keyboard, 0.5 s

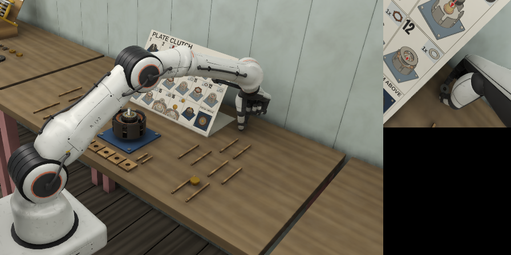R 254 776 1362, 0 100 0, 40 0 92, 14, tips 21 42 176, 22 92 178, 9 62 91, -14 58 81, -31 58 73. Base. Camera 802, 4 51 86, 100 -7 0

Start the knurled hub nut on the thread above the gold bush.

> a49 r40 s55 e15 x14 middle 0 1 -1 ring 0 3 -1 little 0 1 -1
